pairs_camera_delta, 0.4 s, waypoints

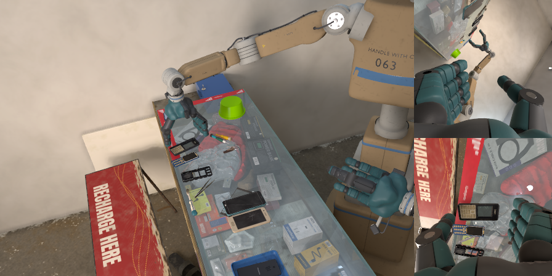R -95 -18 1641, 13 78 61, 86 -39 33, 135, tips 0 -82 181, 43 79 184, 14 79 184, -14 79 184, -43 79 184. L 400 106 1140, -71 -36 61, -60 -16 -79, 69, tips 0 49 180, 43 -46 183, 14 -46 183, -14 -46 183, -43 -46 183. Camera 1037, -12 -78 -61

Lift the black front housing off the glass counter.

R: position x=-4 y=+45 z=+19 rotation rx=+0.0 ry=-0.2 rz=-0.5 grip=+1 thumb thumb_x=+0 thumb_y=-1 thumb_z=+0 index index_x=+0 index_y=+0 index_z=+0 middle middle_x=+0 middle_y=+0 middle_z=+0 ring ring_x=+0 ring_y=+0 ring_z=+0 little little_x=+0 little_y=+0 little_z=+0 | L: position x=+0 y=+0 z=+0 grip=+1 thumb thumb_x=+0 thumb_y=+1 thumb_z=+0 index index_x=+0 index_y=+0 index_z=+0 middle middle_x=+0 middle_y=+0 middle_z=+0 ring ring_x=+0 ring_y=+0 ring_z=+0 little little_x=+0 little_y=+0 little_z=+0
